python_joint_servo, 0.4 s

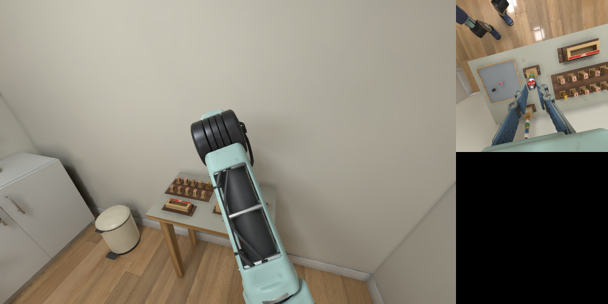R joints -14 45 -26 74 19 66 15, 628 -7 209, 0 0 -100, 46 89 0, 24. Torso joints 395. Base. Camera 7 113 754, 83 -21 -52, -25 -97 0
arm.servo_j([-0.252, 0.783, -0.446, 1.283, 0.338, 1.148, 0.265])
arm.gripper.move(0.024)
torso.move(0.395)
base.move(0.000, 0.000, 0.000)

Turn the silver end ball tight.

arm.servo_j([-0.121, 0.753, -0.226, 1.283, 0.175, 1.126, -0.568])
